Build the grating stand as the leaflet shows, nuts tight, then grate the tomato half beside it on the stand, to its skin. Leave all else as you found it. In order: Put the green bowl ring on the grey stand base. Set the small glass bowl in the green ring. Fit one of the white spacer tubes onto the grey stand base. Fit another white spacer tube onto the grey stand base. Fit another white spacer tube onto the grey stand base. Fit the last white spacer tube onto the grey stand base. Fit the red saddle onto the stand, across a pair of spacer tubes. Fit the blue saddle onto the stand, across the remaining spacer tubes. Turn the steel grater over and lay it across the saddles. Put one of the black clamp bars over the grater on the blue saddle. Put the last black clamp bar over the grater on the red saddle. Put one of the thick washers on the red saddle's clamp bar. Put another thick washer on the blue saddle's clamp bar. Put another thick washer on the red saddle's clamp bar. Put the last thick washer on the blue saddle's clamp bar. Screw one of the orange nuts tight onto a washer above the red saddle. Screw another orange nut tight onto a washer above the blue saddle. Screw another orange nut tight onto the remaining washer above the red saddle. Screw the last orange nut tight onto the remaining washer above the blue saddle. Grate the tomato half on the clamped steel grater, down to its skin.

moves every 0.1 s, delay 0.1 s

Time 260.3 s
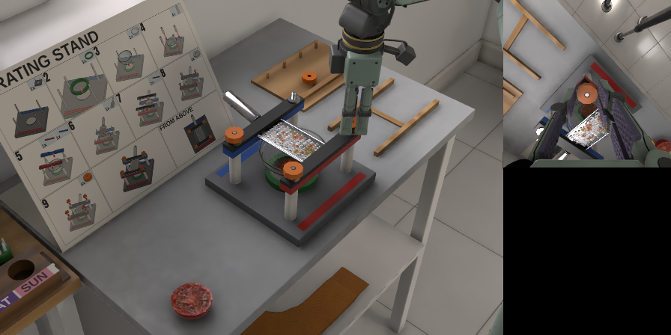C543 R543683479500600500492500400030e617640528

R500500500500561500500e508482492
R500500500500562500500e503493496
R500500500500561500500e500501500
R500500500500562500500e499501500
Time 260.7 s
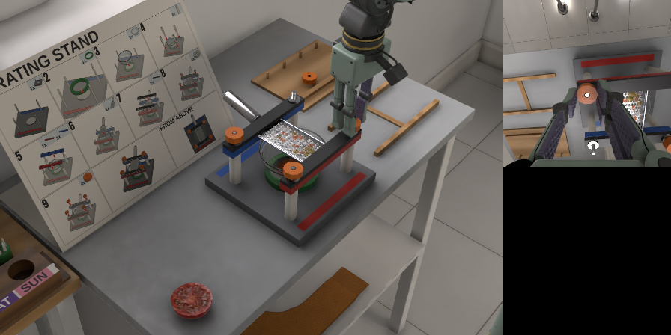C543 R543683479500600500412500452029e621633524

R500500500500561500500e499501501
R500500500500561500500e499501501
R500500500500561500500e500500500
R500500500500562500500e500500500
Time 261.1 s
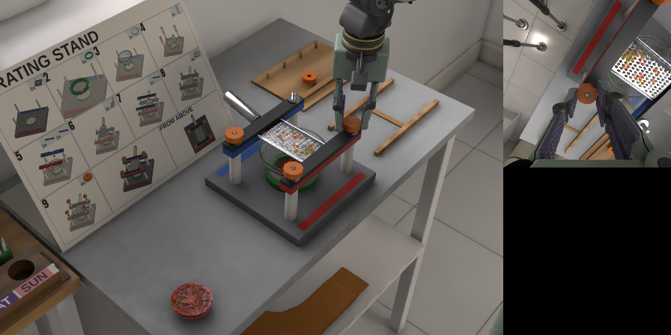C543 R543683479500600500407500537029e621633525

R500500500500561500500e498503501
R500500500500562500500e500499499
R500500500500561500500e500498499
R500500500500561500500e500500500
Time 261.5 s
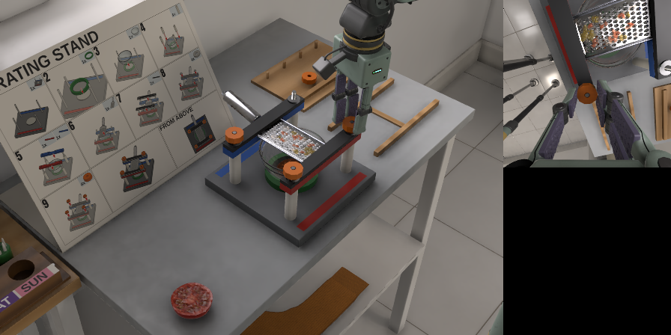C543 R543683479500600500470500595029e621633524

R500500500500561500500e499501500
R500500500500561500500e499501500
R500500500500563500500e501497499
R500500500500562500500e500497499
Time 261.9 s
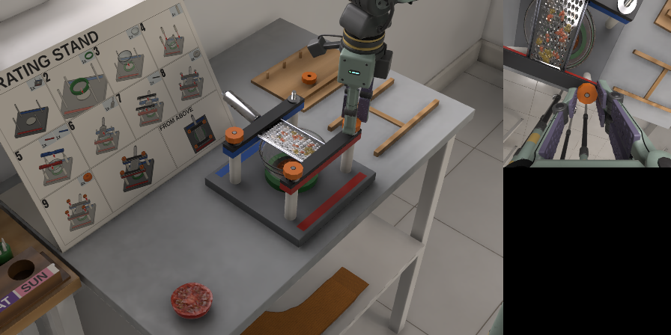C543 R543683479500600500554500584029e621633524

R500500500500561500500e499501500
R500500500500563500500e499502500
R500500500500562500500e500500500
R500500500500560500500e501497499
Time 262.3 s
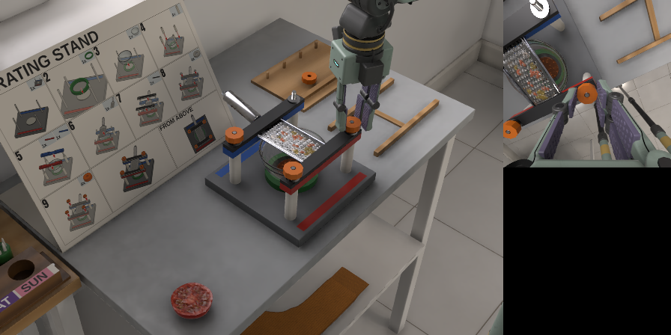C543 R543683479500600500597500524030e621633525

R501500501500539500500
R501500499500516500500
hold
R500500499
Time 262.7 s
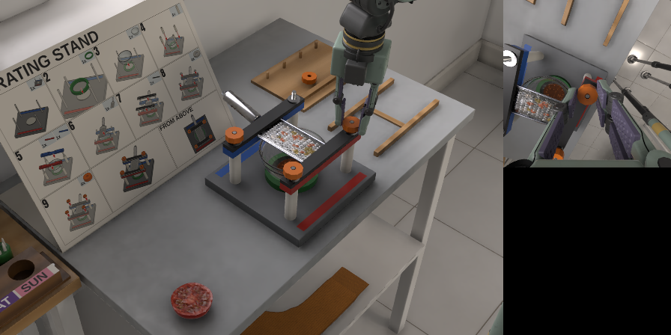C543 R543683480500600501595501468029e622632524

R500500500500500500500
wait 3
R500500500500500500515
hold
hold
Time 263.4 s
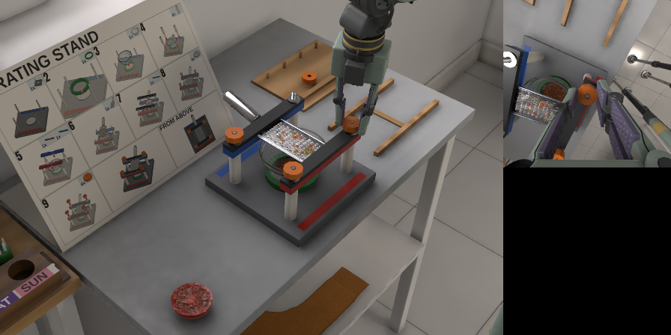C543 R543683480500600501595501468032e622631524

hold
hold
R500494499
R500487499499500500500
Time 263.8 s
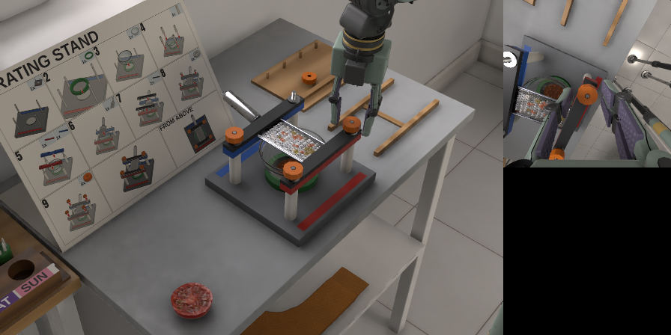C543 R543683480500600501595501468044e622631524

R499484503499496500500
R498486510500490500500
R497491516500484499500
R496497521500479499500
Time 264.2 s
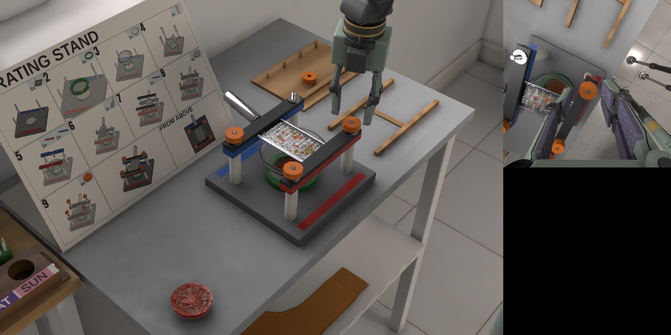C543 R543677481500600500597501474044e622631524

R496500527500473500500
R495501531500468500500e503516506
R494500535500464500500e504510503
R493500539501460500500e506504501
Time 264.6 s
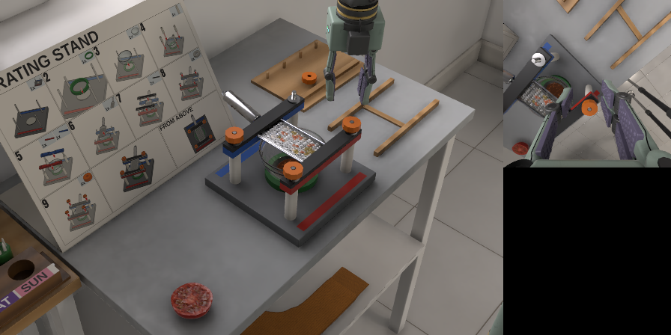C543 R541677494500600499598500518044e622639527

R493500545501455501500e502513504
R492500549501450501500e497521507
R492502550500449500500
R492504550501449500500e495510503
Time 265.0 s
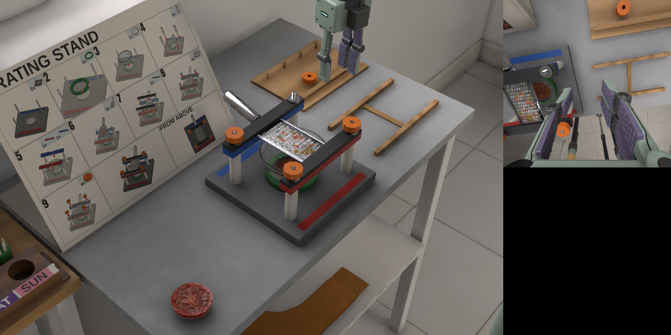C543 R538676513500600499567501575044e621646529

R492511548501450500500e502494498
R493518546501453500500e504483495
R493524544501456501500e502486496
R493527539501461501500e500500500
